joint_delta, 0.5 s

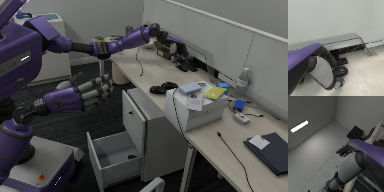R joints 30 14 -28 143 5 -44 102, 657 -8 1040, 31 94 16, 91 -34 23, 168, tips 26 -19 216, 37 182 218, 7 183 219, -22 184 213, -49 181 180. L joints 61 53 -11 75 40 -72 53, 982 838 806, 40 -27 -88, -64 -77 -5, 47, tips 27 -31 218, 26 -133 219, 11 -76 130, -17 -70 116, -37 -68 104. Torso joints 197. Camera 1145 -867 1565, -22 81 -54, 96 29 4

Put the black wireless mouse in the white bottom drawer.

R500501500499502503500500t500500500 L472490502505476534520501t500500500i500500500m500499500r500500500l500500500
